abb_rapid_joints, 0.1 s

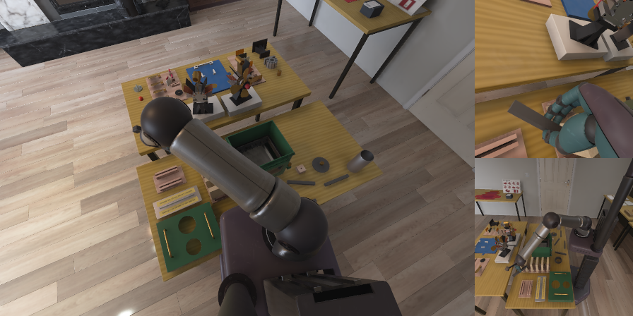R joints -49 68 -7 73 -32 38 104, 515 369 163, -16 11 -98, 84 -51 -20, 10, tips 15 33 125, 24 58 126, 6 59 125, -10 42 57, -22 42 52. Torso joints 833. Base. Camera 6 148 979, 46 -7 -88, -14 -99 0
MoveAbsJ [-49.4,68.1,-6.7,72.7,-31.5,37.9,103.9], vmax, fine, tool0;
g_MoveTo 9.9;
Set_thumb [14.9,33.3,125.0];
Set_index [24.2,57.5,125.9];
Set_middle [6.5,58.8,125.3];
Set_ring [-10.2,41.5,56.6];
Set_little [-21.8,41.6,51.6];
Set_torso [833.1];
Set_base [0.0,0.0,0.0];

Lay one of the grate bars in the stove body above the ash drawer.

MoveAbsJ [-44.1,59.0,-6.2,84.6,-27.1,38.5,108.8], vmax, fine, tool0;
g_MoveTo 0.0;
Set_thumb [18.5,56.2,117.0];
Set_index [22.0,45.8,121.9];
Set_middle [5.2,49.9,120.4];
Set_ring [-10.5,41.5,56.7];
Set_little [-21.6,42.2,50.9];
Set_torso [834.6];
Set_base [-0.1,0.0,0.0];
